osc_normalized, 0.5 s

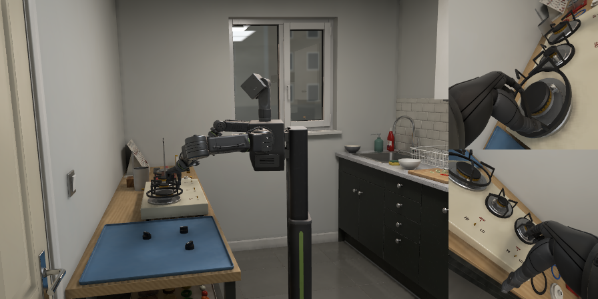R 423 -398 256, -1 0 -100, 97 25 -1, 81, tips 13 -11 103, 18 89 104, 3 90 105, -10 91 102, -23 86 87. L 534 23 172, 20 -12 -97, -85 48 -23, 41, tips 14 -2 105, 14 -73 105, 5 -38 53, -8 -35 47, -18 -35 43. Base. Camera 61 1915 609, 10 -99 -14, -99 -10 -3

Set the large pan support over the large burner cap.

[0.000, 0.000, 0.000, 0.000, 0.000, 0.000, -1.00, 0.000, 0.000, 0.000, 0.000, 0.000, 0.000, 0.000, 0.000, 0.000, 0.000, 0.000, 0.000, 0.000, 0.000, 0.000, -0.002, 0.003, -0.018, 0.000, 0.000, 0.000, 0.37, 0.000, 0.000, 0.000, 0.000, 0.000, 0.000, 0.000, 0.000, 0.000, 0.000, 0.000, 0.000, 0.000, 0.000, 0.000, 0.000, 0.000, 0.000]
